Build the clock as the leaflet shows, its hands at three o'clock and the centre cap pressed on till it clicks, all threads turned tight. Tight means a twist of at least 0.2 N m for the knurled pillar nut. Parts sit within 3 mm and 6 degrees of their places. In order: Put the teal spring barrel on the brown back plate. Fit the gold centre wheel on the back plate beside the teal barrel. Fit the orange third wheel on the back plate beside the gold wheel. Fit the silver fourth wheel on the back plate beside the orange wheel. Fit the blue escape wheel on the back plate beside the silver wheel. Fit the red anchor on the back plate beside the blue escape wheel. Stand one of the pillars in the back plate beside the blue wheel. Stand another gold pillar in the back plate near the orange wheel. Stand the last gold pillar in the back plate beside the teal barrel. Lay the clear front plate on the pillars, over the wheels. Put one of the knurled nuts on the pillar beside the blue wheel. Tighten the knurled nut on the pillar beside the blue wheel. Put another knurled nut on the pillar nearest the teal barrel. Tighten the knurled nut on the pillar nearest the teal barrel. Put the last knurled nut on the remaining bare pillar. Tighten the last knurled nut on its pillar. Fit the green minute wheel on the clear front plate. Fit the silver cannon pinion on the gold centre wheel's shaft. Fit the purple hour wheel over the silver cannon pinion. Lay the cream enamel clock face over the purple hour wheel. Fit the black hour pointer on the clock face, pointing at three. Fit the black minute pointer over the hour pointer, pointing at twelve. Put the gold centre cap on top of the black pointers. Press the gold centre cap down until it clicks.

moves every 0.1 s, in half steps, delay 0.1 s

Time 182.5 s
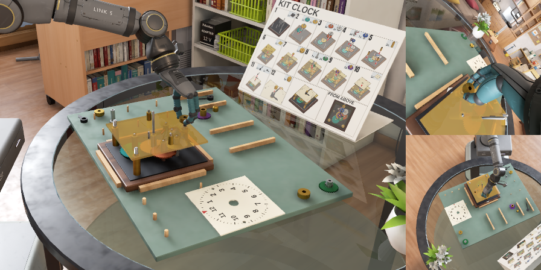C529 R489630513500600500566500425019t512523604i520555605m505554605e394569513

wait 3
Rt502510497
hold
hold
R500500500500540500500t502515496i498492498m500492497
R500500498500580500500t503516495i498491497m500491497
R500500500500602500500t503517495
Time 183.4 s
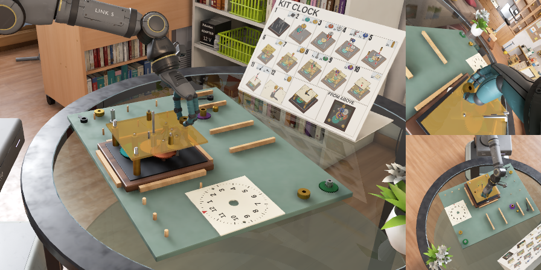C529 R489630513500600500552500415018t512523604i520555605m505554605e397572516

R500500500500598500500
R500500500500584500500
R498500500500558500500i499492498
R498500500500532500500
hold
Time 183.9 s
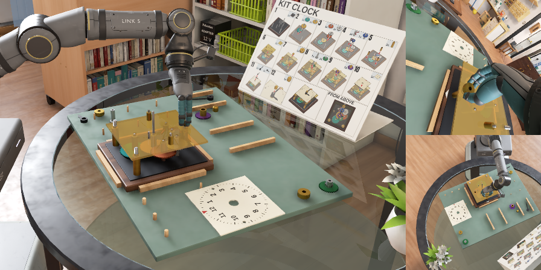C529 R489630513500600500501500400018t513523604i520555605m505553605e409590523

R500500498
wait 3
Rt501513496i499493498m500494497
Rt500504499i500498499m500498499
Rt500499500i500501500m500501500
Rt500499500i500502500m500501500
Rt500499500i500502500m500502500
Rt500498500i500503500m500503500
Rt500495500i500505500m500508500
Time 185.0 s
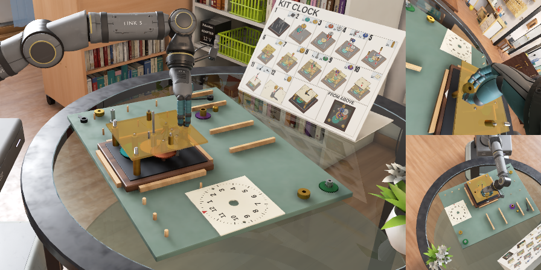C529 R489631513500600500499500400024t513521604i520558605m505556605e410591523

Rt500495500
R500500500t500497500
Rm500501500
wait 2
R500500498500496500500
R502500498500472500500
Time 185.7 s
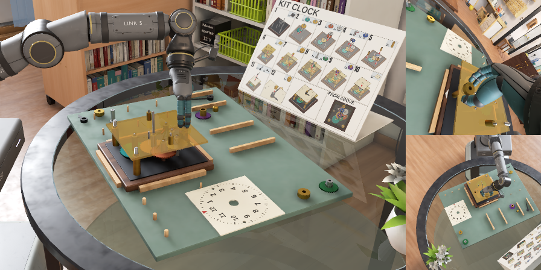C529 R489631513500600500499500400033t512516604i520562605m505562605e410591523

R500500498500444500500
R498498500500420500500
R498498500500402500500
R498498500500388500500e424412446
R498498500502380500500
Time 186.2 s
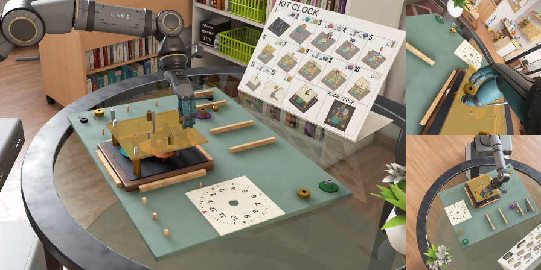C529 R489631513500600500538500407033t512516604i520562605m505562605e401576518

R498498500502376500500
R498498500502374500500
R500500498500374500500
R500500498500374498500
R502498498502376498500
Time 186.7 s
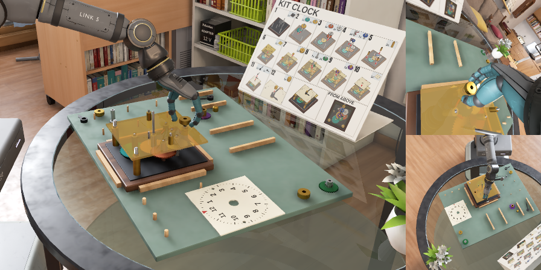C529 R489631513498600499598501480033t512516604i520562605m505562605e388565502

R503496495504376497500e518562375
R503494495504374499500
R503494493504374499500
R501494494504376499500
R501498494504390501500
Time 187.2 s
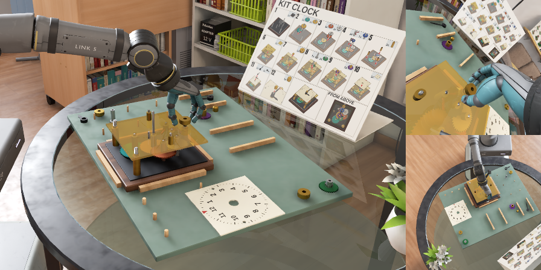C529 R489631513500600498576501565033t512516604i520562605m505562605e395581482

R501500496504402501500
R500504498502418502500
R498504498502444502500
R496504499500472502500
hold
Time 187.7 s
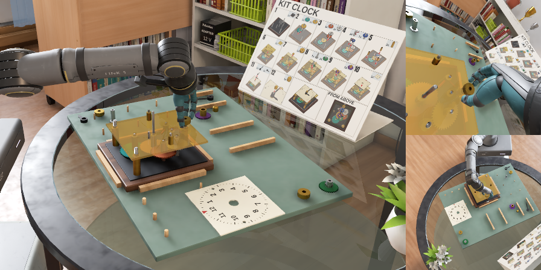C529 R489630513501600500526500597033t512516604i520562605m505562605e408596489

hold
R500500500
hold
R500500500
hold
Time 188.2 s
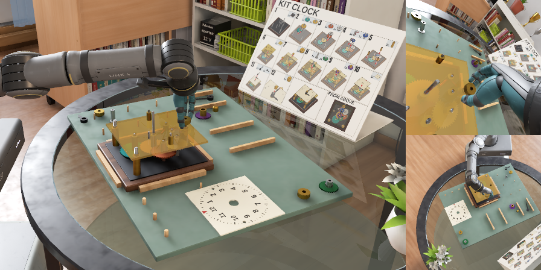C529 R489631513500600500522500597033t512516604i520562605m505562605e409597491

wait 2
R502500502t500505500i500495500m500495500
hold
R502500502t500505500m500495500
R502498500t500504500i500495500m500495500
Rt500504500m500495500
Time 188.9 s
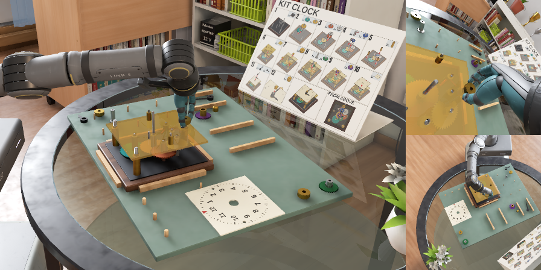C529 R489631513500600500523500597024t513521604i520557605m505557605e410597492

R502498500500504500500t500499500i500495500m500495500
R502498500500524500500t500503499i500499499m500499499
R502498500500548500500t501511497i499496499m500496498
R500498498500568500500t502518495i499494498m500494497
R498498500502584500500t502518495i499493498
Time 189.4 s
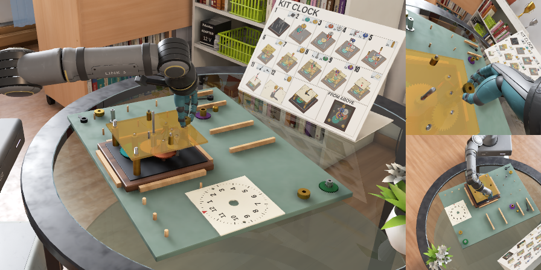C529 R490631513500600499543501590019t512522604i520555605m505553605e404591485

R498498500502604500500t502518495i499492498m500493498e421406477
R498500502500622500500
R498502502500634500500
R498502502500638498500
R498500502500638498500
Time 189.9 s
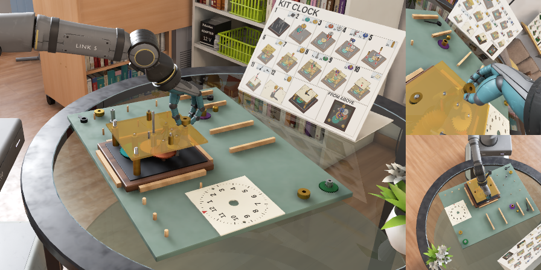C529 R489631513498600499593502536018t510523604i520553605m505553605e392574486

R498498500500638498500t506518495m499493497
R500498500500638498500
R502498502500640498500e538520585
R502498502498640498500t505516495i498491497m500492497
R502498502496636499500
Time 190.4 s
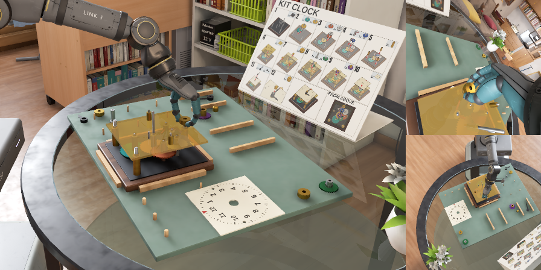C529 R489631513499600502574502433018t512523604i521554605m504554605e393568512

R502498502496630501500
R502498502496616501500
R500500502498580500500
R498500502498542500500
hold
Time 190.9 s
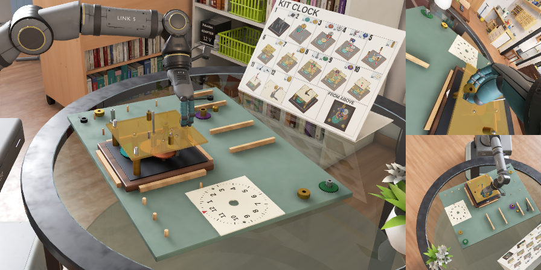C529 R489631513500600501513501401018t512522604i520553605m505553605e406583521

R500498502
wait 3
Rt502509498i499496499m500497499
Rt500499500i500499500m500499500
Ri500501500m500501500
Rt500499500i500502500m500501500
Rt501499500i500502500m500502500
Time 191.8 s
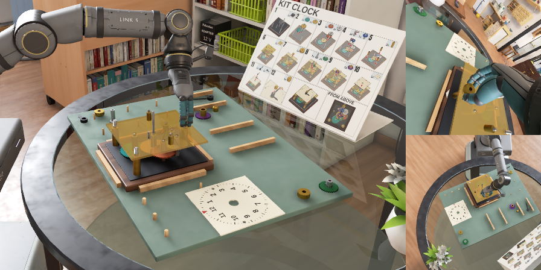C529 R489631513500600500510500400022t512521604i520555605m505555605e407586522

Rt501497500i500503500m500503500
Rt501495500i500505500m500507500
Rt500496500i500505500m501507499
Rt500498500i500504500m501504500
hold
R500500500
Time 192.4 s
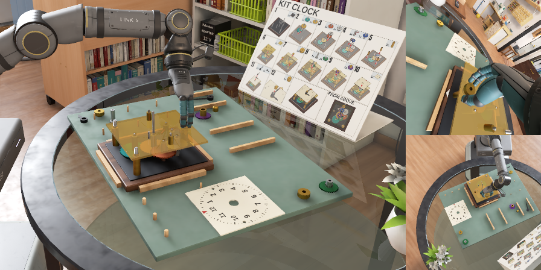C529 R489631513500600500510500401033t512516604i520562605m506562605e407586522

hold
R500500500500480500500
R500500498500444500500
R500498498500410500500
R498498498500386500500
R498498500500374500500e421418438
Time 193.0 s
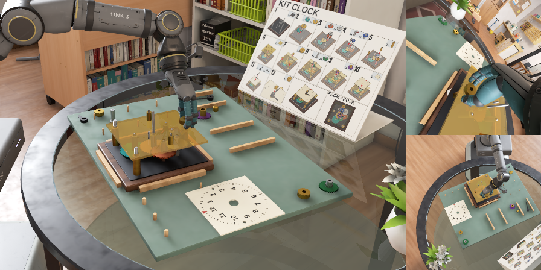C529 R490631513500600500542500409033t512516604i520562605m506562605e402577519

R498498500500368500500
R498498500502366500500
R498498500502366500500
R500498498502366498500
R502498498502366498500
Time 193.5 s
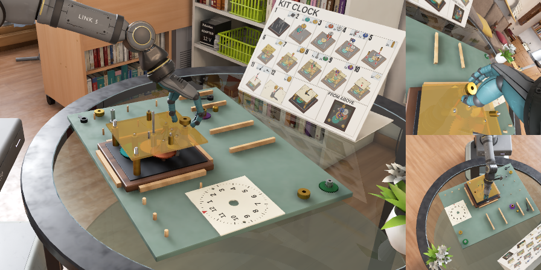C529 R489632513498600499598502482033t512516604i520562605m506562605e389565505

R503496495502366498500e523574370
R505492495504366497500
R503492493506368497500
R503494493506374499500
R501498494504382501500
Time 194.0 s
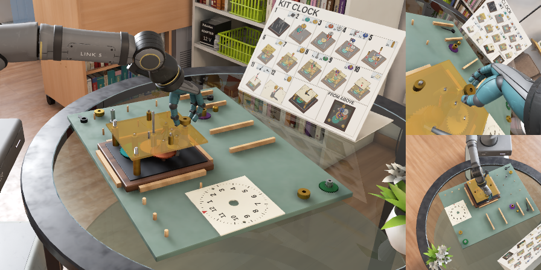C529 R489631513500600498571501570033t512516604i520562605m506562605e394579483

R499502496502414502500
R498506498502452502500
hold
hold
hold
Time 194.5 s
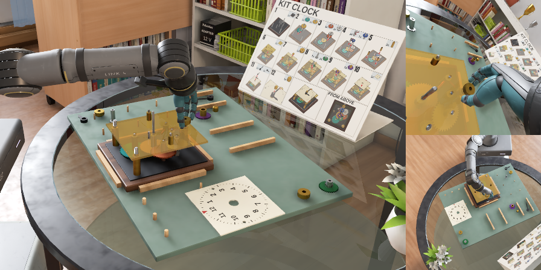C529 R490631513500600500532500595033t512516604i520562605m506562605e406594487

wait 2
R500498498t500506500i500496500m500495500
Ri500495500
Rt500506500m500495500
Rt500505500i500495500m500495500
Rt500499500i500495500m500495500
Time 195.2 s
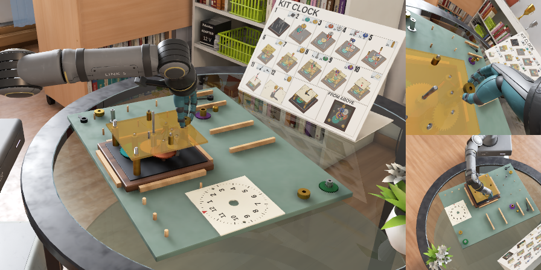C529 R489631513500600500532500595023t513521605i520557605m506557605e407594487

R500500500500506500500t500499500i500495500m500494500
R502498500500534500500t500505499i499499500m500498499
R500498498500568500500t501513497i499497499m500496498
R498498498500600500500t502520494i499494497m499494496
R498500500500620500500t502519494i499492497
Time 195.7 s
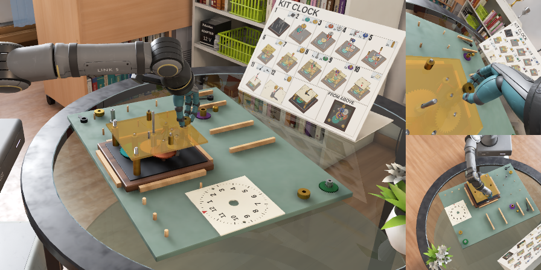C529 R490631513500600500559501581019t512523604i520555605m505554605e399586482

R498502500500630500500t503519494i499491497m499493497
R498502500500636500500
R498500500500638500500m500493498e465418617
R500498500500638498500i498492498
R500498500500638498500
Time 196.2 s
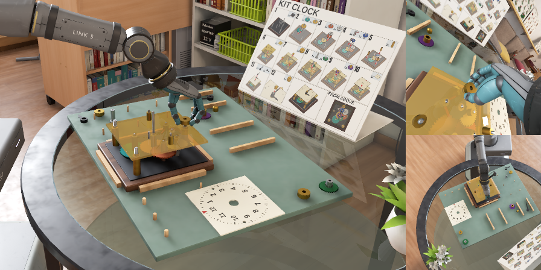C529 R489631513498600500600502497018t511524604i521554605m505554605e388566499

R502496502497638496500
R502498502498638498500
R502498502496638499500
R502498500496630499500
R502498500496616501500
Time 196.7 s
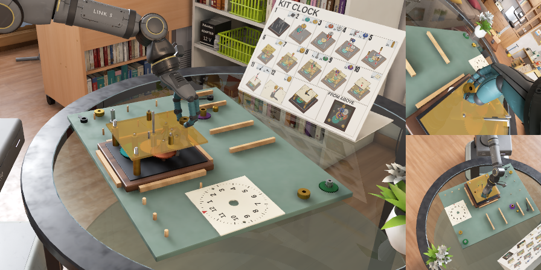C529 R489631513500600501552501415018t511523604i520554605m505553605e397572516

R502498500498604500500
R500498502498580500500t506519494
R500498502498548500500
hold
hold
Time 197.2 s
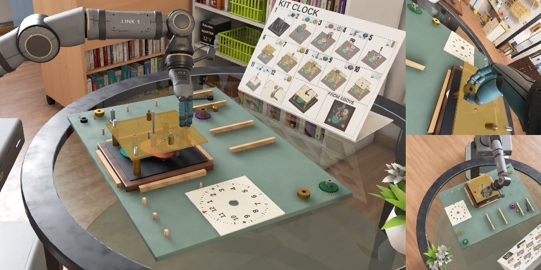C529 R489631513500600500503500400018t511523604i520554605m505553605e409589523

R500498500
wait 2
Rt505515496i499494498m500495498
Rt502505499i500498499m500498499
Rt500499500i500501500m500501500
Rt500499500i500501500m500501500
Rt500498500i500502500m500502500
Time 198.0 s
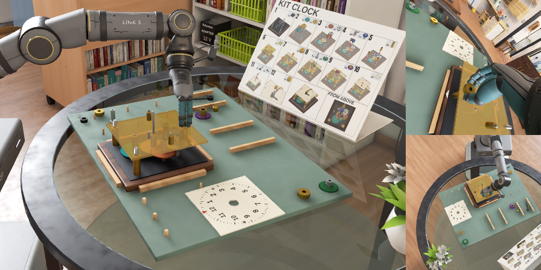C529 R489631513501600500503500400021t511521604i520555605m505555605e409589523

Rt500498500i500503500m500502500
Rt501495500i500506500m500507500
hold
Rt502497500i500504500
Rm501502500
R500500500t501500500
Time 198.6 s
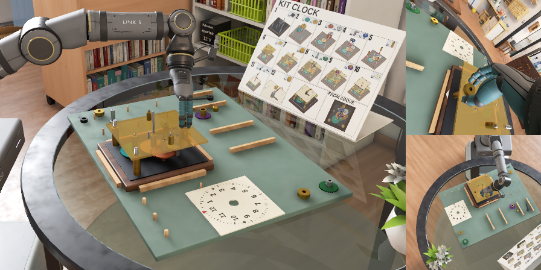C529 R489631513500600500503500400033t512516604i520562605m505562605e409590523

hold
R500500500500496500500
R500500498500472500500
R500500498500442500500e453414471
R498498498500416500500
R498498502500394500500
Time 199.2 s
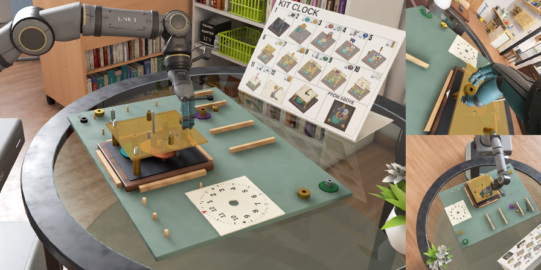C529 R490631512500600500528500404033t512516604i520562605m506562605e403579519

R498498502500378500500
R498498500502368500500
R498498500502362500500
R498498498502362500500
R500500498500362500500e478502394
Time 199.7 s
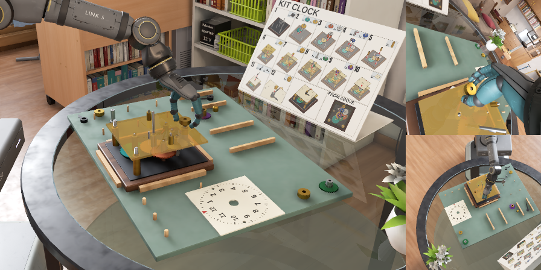C529 R489631513499600500590501457033t512516604i520562605m506562605e391566510

R502500498502362498500
R504496497502362498500
R503492495504362497500
R503490493506362499500
R503494493506372499500
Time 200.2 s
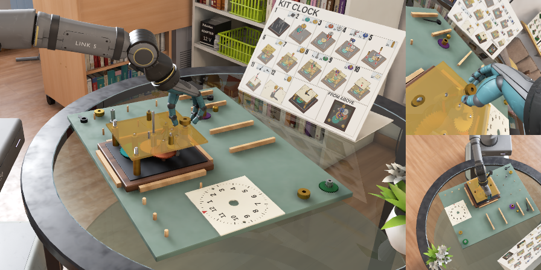C529 R489631513499600498579502561033t512516604i520562605m506562605e394577484

R503498493504382501500
R499504496502404502500
R498506498502438502500
hold
hold
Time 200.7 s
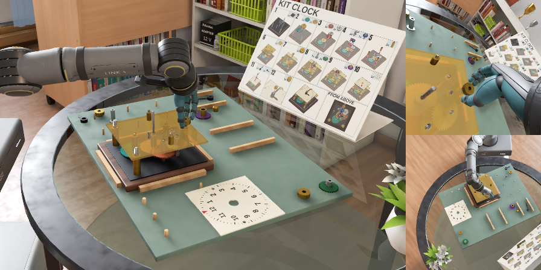C529 R490631513501600500530500595033t512516604i520562605m506562605e407594488

R498500498
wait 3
Rt500502500i500499500m500498500
Rt500505500i500495500m500495500
R500500500t500505500
Rt500505500i500496500m500495500
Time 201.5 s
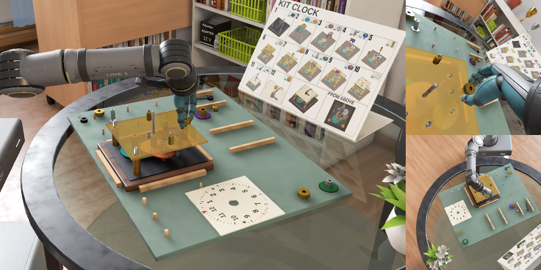C529 R489631513500600500528500596026t513520604i520558605m506558605e408595489

Rt500504500i500495500m500495500
Rt500504500m500495500
Rt500499500i500495500m500499500
Rt500505499i499498500m500497499
Rt501512496i499496498m499494497
Rt502519494i498493497m499491496
hold
Ri499492498
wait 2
R500498500500502500500
R502498500500526500500
